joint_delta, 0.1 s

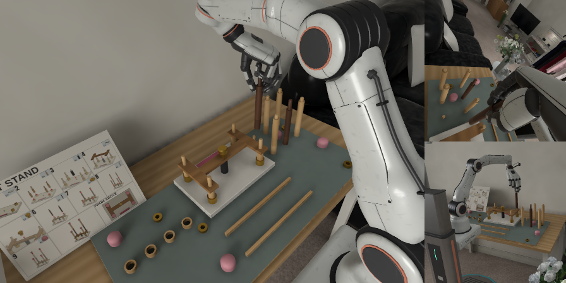R joints 12 31 67 -75 125 77, 604 -248 346, 2 -1 -100, -69 -72 -1, 13, tips 22 48 177, 34 80 178, 9 85 178, -14 61 79, -31 59 72. Torso joints 496. Base. Camera 84 351 781, 62 -45 -65, -65 -76 -9

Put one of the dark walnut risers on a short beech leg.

R484444548478536475487t501514496i499495498m500491496r499501500l501500500 B500500500
